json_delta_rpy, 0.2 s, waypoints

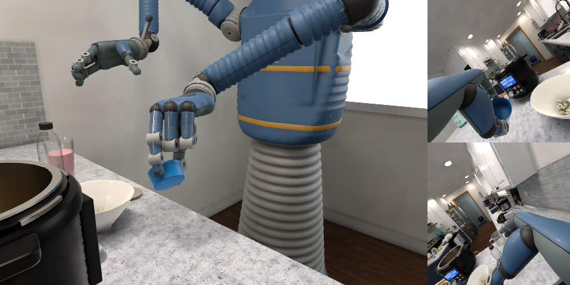R 718 -277 1274, 51 73 -46, 83 -56 2, 154, tips 26 -17 196, 37 167 199, 7 168 200, -22 168 194. L 839 178 1074, 42 31 -85, -78 -36 -52, 44, tips 26 -25 198, 26 -118 200, 11 -72 101, -19 -69 90. Camera 1221 673 1306, -70 -66 -27, -68 73 0

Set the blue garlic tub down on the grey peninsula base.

{"right": {"position": {"x": 0.2, "y": -0.3, "z": -0.2}, "rotation": {"roll": -0.1, "pitch": 0.0, "yaw": -0.1}}, "left": {"position": {"x": -17.9, "y": 29.4, "z": -7.8}, "rotation": {"roll": -10.4, "pitch": 1.2, "yaw": 5.4}, "grip": 0.19, "thumb": {"thumb_x": 0.9, "thumb_y": -13.3, "thumb_z": -1.1}, "index": {"index_x": 1.8, "index_y": 13.5, "index_z": -2.0}, "middle": {"middle_x": 0.0, "middle_y": 0.0, "middle_z": -0.1}, "ring": {"ring_x": 0.0, "ring_y": 0.0, "ring_z": -0.1}}}
